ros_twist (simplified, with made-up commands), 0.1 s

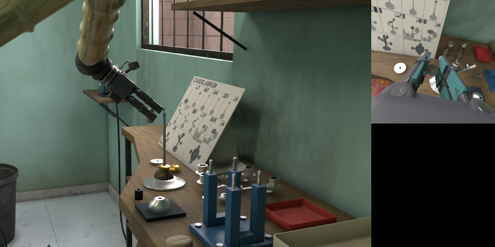R 752 145 1024, 75 -17 -64, -22 -98 1, 23. Camera 282 -1122 1259, 41 89 -20, 91 -41 1

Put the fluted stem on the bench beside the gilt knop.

twist: {linear: {x: -0.004, y: 0.062, z: -0.219}, angular: {x: 0.00, y: 0.00, z: 0.00}}
gripper: {position: 0.018}
